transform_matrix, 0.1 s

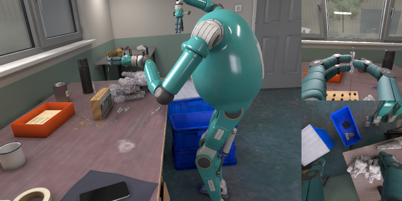R 299 -451 1141, 0 0 -100, 0 100 0, 126, tips 0 -75 146, 12 74 147, -12 74 147. L 599 148 1047, 97 21 9, 21 -98 -2, 3, tips 0 11 129, 12 -9 130, -12 -9 130. Base. Camera -89 1319 1273, 33 -88 -35, -94 -32 -8
right matrix: -1.000 0.000 -0.002 0.299 0.000 1.000 -0.002 -0.451 0.002 -0.002 -1.000 1.141; gripper: 0.126; thumb: 0.000 -0.075 0.146; index: 0.012 0.074 0.147; middle: -0.012 0.074 0.147
left matrix: -0.089 0.208 0.974 0.599 -0.038 -0.978 0.206 0.148 0.995 -0.019 0.094 1.047; gripper: 0.003; thumb: 0.000 0.011 0.129; index: 0.012 -0.009 0.130; middle: -0.012 -0.009 0.130
base: 0.000 0.000 0.000

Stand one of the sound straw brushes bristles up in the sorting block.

right matrix: -1.000 0.000 -0.002 0.298 0.000 1.000 -0.002 -0.451 0.002 -0.002 -1.000 1.141
left matrix: -0.103 0.222 0.970 0.603 -0.026 -0.975 0.221 0.149 0.994 -0.003 0.107 1.046; gripper: 0.000; thumb: 0.000 0.006 0.126; index: 0.012 -0.004 0.128; middle: -0.012 -0.005 0.128
